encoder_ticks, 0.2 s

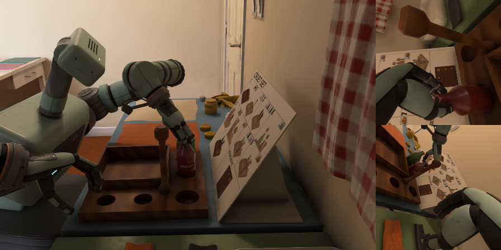R joints 137 142 -80 126 160 -75 -21, 417 -355 172, 38 14 -91, 52 79 34, 40, tips 13 13 104, 18 66 105, 4 65 105. L joints 130 45 -64 112 108 -114 79, 536 -19 130, 29 31 -90, -71 71 1, 16, tips 13 -23 105, 18 -51 106, 4 -52 105. Torso joints 44. Base. Camera 671 -783 482, -15 92 -37, 99 15 -2
3606,3666,1140,3484,3863,1197,1811,40,13,13,104,18,66,105,4,65,105,3528,2558,1320,3325,3282,756,2950,16,13,-23,105,18,-51,106,4,-52,105,44,0,0,2048

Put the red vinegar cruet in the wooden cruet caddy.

3606,3666,1140,3484,3863,1197,1811,40,13,13,104,18,66,105,4,66,105,3527,2558,1320,3327,3282,756,2950,17,13,-22,105,18,-53,106,4,-54,105,44,0,0,2048
